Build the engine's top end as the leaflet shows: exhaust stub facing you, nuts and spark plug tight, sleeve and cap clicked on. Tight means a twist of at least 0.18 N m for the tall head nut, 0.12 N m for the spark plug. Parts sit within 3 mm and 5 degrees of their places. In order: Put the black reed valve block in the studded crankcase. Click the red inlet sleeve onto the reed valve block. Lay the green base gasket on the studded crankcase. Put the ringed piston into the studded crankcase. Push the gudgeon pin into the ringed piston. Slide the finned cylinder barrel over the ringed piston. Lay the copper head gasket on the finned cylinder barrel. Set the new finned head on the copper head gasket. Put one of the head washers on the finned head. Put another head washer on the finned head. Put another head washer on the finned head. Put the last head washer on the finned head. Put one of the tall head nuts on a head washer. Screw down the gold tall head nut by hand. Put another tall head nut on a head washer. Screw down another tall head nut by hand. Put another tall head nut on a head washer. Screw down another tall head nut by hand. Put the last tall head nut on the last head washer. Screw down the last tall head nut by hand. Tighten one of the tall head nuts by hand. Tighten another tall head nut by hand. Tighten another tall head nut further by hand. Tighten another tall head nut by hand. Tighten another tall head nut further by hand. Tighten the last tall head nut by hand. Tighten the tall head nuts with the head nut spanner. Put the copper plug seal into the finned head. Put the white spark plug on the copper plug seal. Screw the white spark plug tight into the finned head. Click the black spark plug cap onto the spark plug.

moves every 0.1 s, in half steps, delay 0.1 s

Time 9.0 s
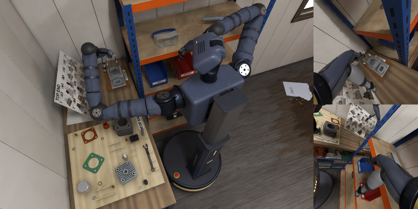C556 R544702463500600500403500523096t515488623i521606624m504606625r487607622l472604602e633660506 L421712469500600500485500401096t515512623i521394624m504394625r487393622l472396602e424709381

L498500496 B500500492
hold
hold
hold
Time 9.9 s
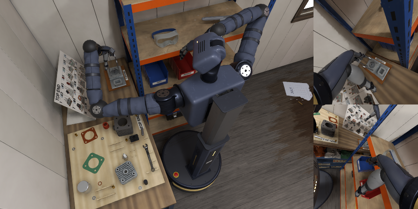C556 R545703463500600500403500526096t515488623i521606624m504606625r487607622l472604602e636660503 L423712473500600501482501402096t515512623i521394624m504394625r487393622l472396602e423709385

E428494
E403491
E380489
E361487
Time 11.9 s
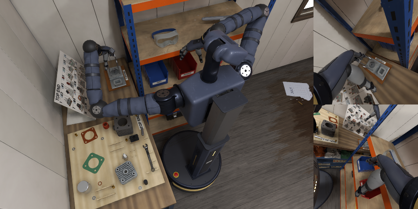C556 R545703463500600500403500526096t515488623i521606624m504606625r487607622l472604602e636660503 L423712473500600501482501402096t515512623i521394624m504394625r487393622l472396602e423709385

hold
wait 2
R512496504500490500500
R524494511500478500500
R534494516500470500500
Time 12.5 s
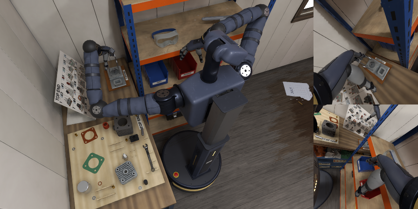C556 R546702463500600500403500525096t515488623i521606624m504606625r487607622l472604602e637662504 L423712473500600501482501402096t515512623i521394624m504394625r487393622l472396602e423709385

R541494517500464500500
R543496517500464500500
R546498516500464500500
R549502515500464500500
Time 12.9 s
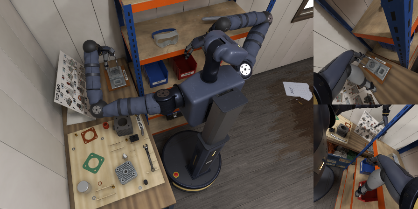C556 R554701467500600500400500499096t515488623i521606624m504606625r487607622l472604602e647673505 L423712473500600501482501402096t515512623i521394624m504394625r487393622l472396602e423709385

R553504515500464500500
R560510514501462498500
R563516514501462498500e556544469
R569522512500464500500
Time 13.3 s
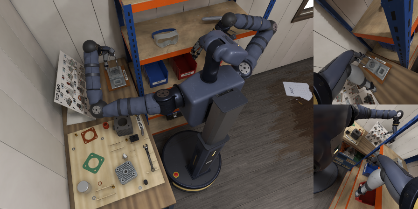C556 R566702471499600500404499471096t515488623i521606624m504606625r487607622l472604602e658685501 L423712473500600501482501402096t515512623i521394624m504394625r487393622l472396602e423709385

R576528511500464500500
R584536509501464498500
R588544506499466497500
R588552504499468497500
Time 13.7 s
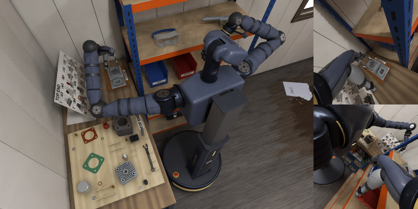C556 R582708473499600500416499447096t515488623i521606624m504606625r487607622l472604602e672695490 L423712473500600501482501402096t515512623i521394624m504394625r487393622l472396602e423709385

R589556503501472498500
R590558498501476498500
R587560495501480498500e541520395
R584564495501484498500e530520394 Le501504503
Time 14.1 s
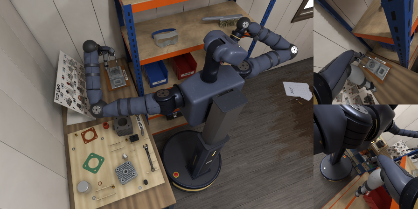C556 R602720474499600500429499430096t515488623i521606624m504606625r487607622l472604602e685702469 L423712473500600500482501402096t515512623i521394624m504394625r487393622l472396602e423709385

R584566495501488498500e521518393
R582566492501490498500e513514396 Le500496496
R581568489501492498500
R579570488
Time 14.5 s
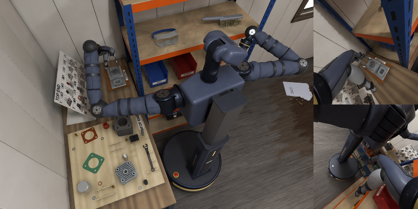C556 R618732473499600500435499424096t515488623i521606624m504606625r487607622l472604602e690706445 L423712473500600501482501402096t515512623i521394624m504394625r487393622l472396602e423709386

R577572487499498497500e495484411
R576572486499500497500e492464423
R574572485501502498500e489462433
R573572482501506498500
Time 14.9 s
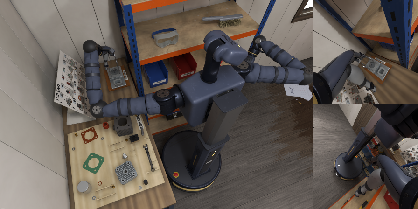C556 R637750470499600499437499422096t515488623i521606624m504606625r487607622l472604602e689703426 L423712473500600501482501402096t515512623i521394624m504394625r487393622l472396602e423709385

R572572480501510498500
R570574476501514498500e487478461
R569574473501518498500e488476468
R566574470501524498500
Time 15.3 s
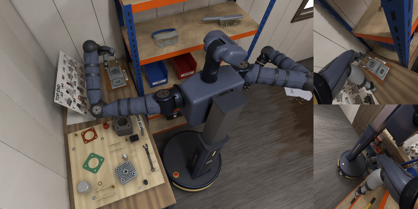C556 R653766466499600500432499427096t515488623i521606624m504606625r487607622l472604602e687698415 L423712473500600501482501402096t515512623i521394624m504394625r487393622l472396602e423709386

R561570467500528500500
R548560467500532500500e490490476
R533546468501536498500e491468484
R521530470501536498500e490462485
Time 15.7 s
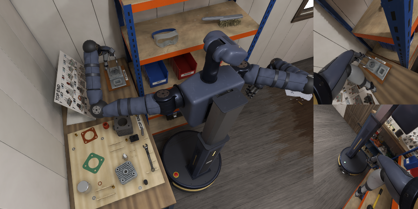C556 R666781459499600500418499443096t515488623i521606624m504606625r487607622l472604602e684697409 L423711473500600501482501402096t515512623i521394624m504394625r487393622l472396602e423709386

R510516473500532500500e490466485
R500506479500528500500e490468490
R495502484500524500500e490468493
R496500491500514500500e494480494
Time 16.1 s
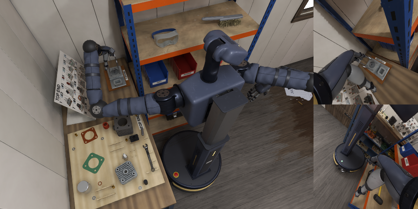C556 R669786454500600500407500462096t515488623i521606624m504606625r487607622l472604602e682689406 L423712473500600501482501402096t515512623i521394624m504394625r487393622l472396602e423709385

Re498492499
hold
hold
R500498500 L500498500
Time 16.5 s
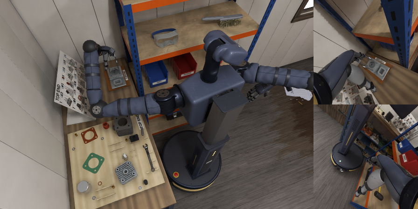C556 R668786452500600500404500470096t515488623i521606624m504606625r487607622l472604602e682687406 L423712473500600501482501402096t515512623i521394624m504394625r487393622l472396602e423709385

R500490500e498492499 L500490500e500492500
R500482500e500480500 L500482500e500482500
R501472498e500472500 L500472500e500472500
R501466498e501466498 L500464500e500466500
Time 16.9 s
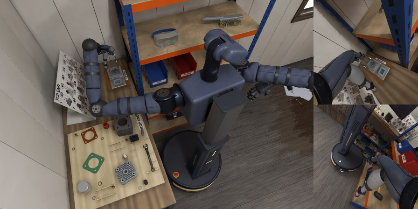C556 R668783452500600500405500470096t515488623i521606624m504606625r487607622l472604602e681685406 L423709473500600501482501402096t515512623i521394624m504394625r487393622l472396602e423707386

R500458500e499458497 L500456500e499460502
R500450500e497452496 L500450500e500458504
R500450500e497454496 L500452500e500458504
R500456500e500458500 L500458500e500458500
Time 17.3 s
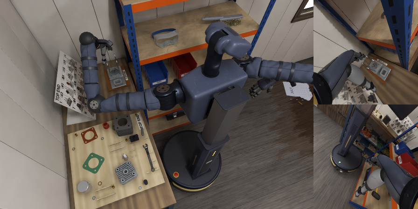C556 R668774452500600500405500470096t515488623i521606624m504606625r487607622l472604602e681676405 L423700473500600501482501402096t515512623i521394624m504394625r487393622l472396602e423698386

R499458502e500458500 L500458500e500458500
R500460500e500460500 L500460500e500460500
R500460500e500460500 L500460500e500462500
R500462500e502460501 L500462500e501460498
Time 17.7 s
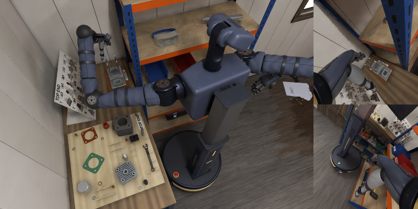C556 R668764452500600500405500470096t515488623i521606624m504606625r487607622l472604602e681666405 L423690473500600500482501402096t515512623i521394624m504394625r487393622l472396602e423689387

R500460500e502458501 L500460500e501458498
R500458500e500456500 L500456500e501456498
R500456500e498456499 L501454498e500456500
R500462500e500462500 L500462500e500462500
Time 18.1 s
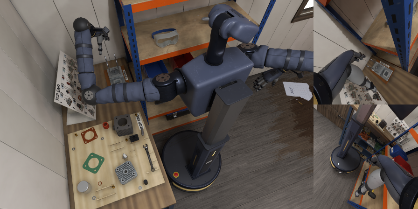C556 R668755452500600500405500470096t515488623i521606624m504606625r487607622l472604602e681657405 L423680473500600501482501402096t515512623i521394624m504394625r487393622l472396602e423680387

R500460500e500462500 L500462500e500462500
R500460500e500460500 L500462500e500460500
R500462500e500462500 L500462500e501462498
R500462500e500462500 L500462500e500462500
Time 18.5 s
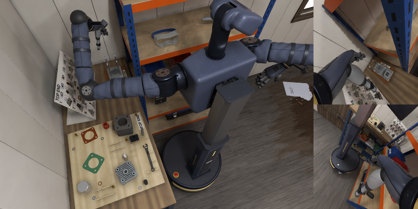C556 R668746452500600500405500470096t515488623i521606624m504606625r487607622l472604602e681648405 L423672473500600500482501402096t515512623i521394624m504394625r487393622l472396602e423672386

R500464500e500462500 L500462500e500462500
R500466500e500464500 L500464500e500464500
R500464500e500464500 L500464500e500466500
R500462500e500464500 L500464500e500464500
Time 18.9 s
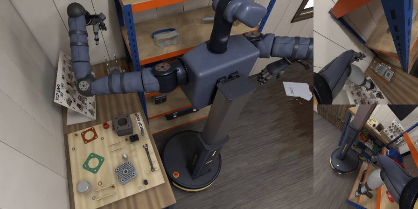C556 R668739452500600500405500470096t515488623i521606624m504606625r487607622l472604602e681640405 L423665473500600500482501402096t515512623i521394624m504394625r487393622l472396602e423663386

R500462500e500462500 L500462500e500462500
R500464500e500464500 L500462500e500462500
R500466500e500466500 L500464500e500464500
R500468500e500466500 L500468500e501466498
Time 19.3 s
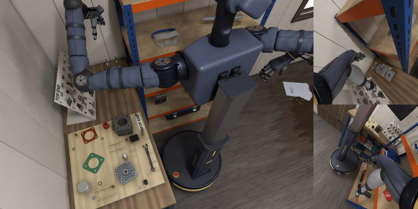C556 R668730452500600500405500470096t515488623i521606624m504606625r487607622l472604602e681632405 L423656473500600500482501402096t515512623i521394624m504394625r487393622l472396602e423655387

R500468500e502466501 L500468500e501466498
R500472500e503466504 L500472500e501464494
R500480500e503474504 L501480498e501470494
R500490500 L501490498e500484496
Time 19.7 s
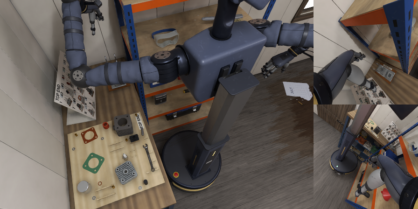C556 R668724452500600500405500470096t515488623i521606624m504606625r487607622l472604602e681625405 L423649473500600500482500402096t515512623i521394624m504394625r487393622l472396602e423648386

Le500494500
R500498500
hold
hold
L500498500
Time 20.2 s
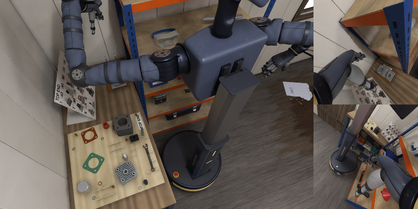C556 R668723452500600500405500470096t515488623i521606624m504606625r487607622l472604602e682623406 L423649473500600500482501402096t515512623i521394624m504394625r487393622l472396602e423646385

B505500500
B518500500
B534500500
B545500500
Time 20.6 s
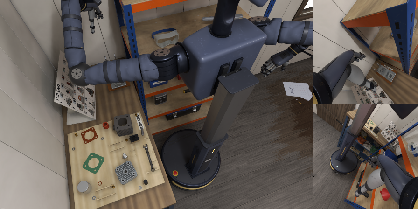C556 R667723455499600501405500470096t515488623i521606624m504606625r487607622l472604602e680623409 L422648475500600501482501402096t515512623i521394624m504394625r487393622l472396602e422646388

B547500500
B541500500
B527500500
B511500502
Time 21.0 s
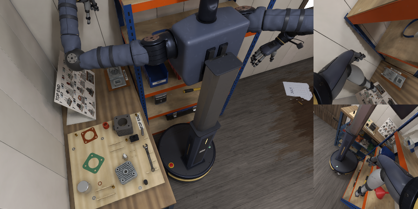C556 R657723476500600499405500470096t515488623i521606624m504606625r487607622l472604602e672623426 L412650497501600500482500402096t515512623i521394624m504394625r487393622l472396602e414646405

B501500514
B498500532
L500496491 B499500548
R494498510 B500500555
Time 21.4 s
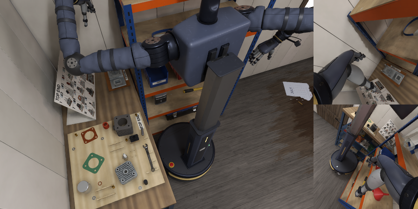C556 R655723479499600500407500464096t515488623i521606624m504606625r487607622l472604602e671623433 L410648484500600501488501401096t515512623i521394624m504394625r487393622l472396602e414646402

L490508512 B500500553
B500500542
L504496495 B500500524
R508500491 L508494494
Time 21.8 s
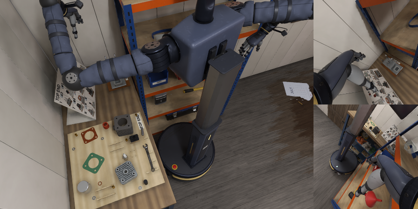C556 R644723496500600499413500451096t515488623i521606624m504606625r487607622l472604602e668623451 L400649465501600500503500400096t515512623i521394624m504394625r487393622l472396602e419646380

L507496501
R502502501
hold
hold
